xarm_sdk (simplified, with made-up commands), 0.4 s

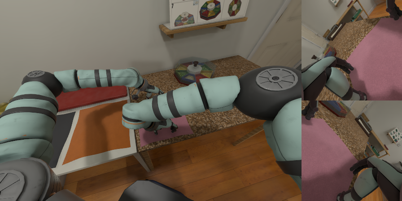R 393 73 831, -4 -4 -100, 52 -86 1, 60, tips 12 3 105, 18 76 105, 4 75 105. L 561 173 832, 5 1 -100, -51 86 -2, 60, tips 13 -3 104, 18 -76 106, 3 -76 105. Base. Head 20 36. Camera 201 32 1266, 60 28 -75, 33 -94 -8
right.set_servo_cartesian([393.2, 73.1, 831.4, 179.5, 3.1, 31.1])
right.set_gripper_position(632)
right.move_thumb(12.4, 2.9, 104.6)
right.move_index(17.8, 75.5, 105.4)
right.move_middle(3.7, 75.5, 105.3)
left.set_servo_cartesian([561.0, 173.2, 832.3, -179.1, 2.7, -149.1])
left.set_gripper_position(637)
left.move_thumb(12.7, -2.8, 104.5)
left.move_index(18.1, -75.8, 105.6)
left.move_middle(3.4, -75.8, 105.3)
base.move(0.0, 0.0, 0.0)
head.move(20.1, 35.6)

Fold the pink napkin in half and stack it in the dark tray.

right.set_servo_cartesian([393.2, 73.2, 821.0, 179.4, 3.5, 31.1])
right.set_gripper_position(634)
right.move_thumb(12.5, 3.0, 104.6)
right.move_index(17.7, 75.7, 105.4)
right.move_middle(3.8, 75.7, 105.3)
left.set_servo_cartesian([561.4, 172.5, 820.2, -179.0, 3.1, -149.1])
left.set_gripper_position(632)
left.move_thumb(12.8, -3.1, 104.5)
left.move_index(18.0, -75.3, 105.5)
left.move_middle(3.4, -75.1, 105.2)
base.move(0.0, 0.1, 0.0)
